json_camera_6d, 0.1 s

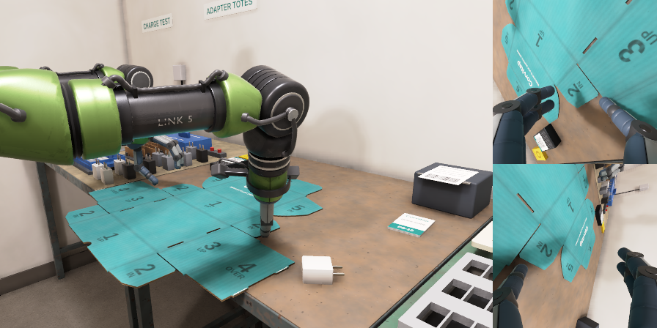R 30 44 648, -1 25 97, -3 -97 25, 126, tips 0 -79 142, 12 71 146, -12 71 146. L -205 16 906, 56 82 13, -81 51 29, 66, tips 0 46 146, 12 -38 146, -12 -38 146. Base. Camera 299, -3 -97 -26
{"right": {"position": [0.030, 0.044, 0.648], "rotation": [-0.999, 0.030, -0.022, -0.034, -0.967, 0.253], "gripper": 0.126, "thumb": [0.000, -0.079, 0.142], "index": [0.012, 0.071, 0.146], "middle": [-0.012, 0.071, 0.146]}, "left": {"position": [-0.205, 0.016, 0.906], "rotation": [-0.173, 0.267, -0.948, -0.808, 0.512, 0.292], "gripper": 0.066, "thumb": [0.000, 0.046, 0.146], "index": [0.012, -0.038, 0.146], "middle": [-0.012, -0.038, 0.146]}, "base": [0.000, 0.000, 0.000]}

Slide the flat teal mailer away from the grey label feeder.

{"right": {"position": [0.059, 0.031, 0.652], "rotation": [-0.981, 0.042, -0.188, -0.051, -0.998, 0.040], "gripper": 0.126, "thumb": [0.000, -0.073, 0.145], "index": [0.012, 0.071, 0.147], "middle": [-0.012, 0.071, 0.147]}, "left": {"position": [-0.226, 0.019, 0.831], "rotation": [-0.173, 0.262, -0.949, -0.792, 0.536, 0.292], "gripper": 0.063, "thumb": [0.000, 0.040, 0.145], "index": [0.012, -0.039, 0.146], "middle": [-0.012, -0.039, 0.146]}, "base": [0.000, 0.000, 0.000]}
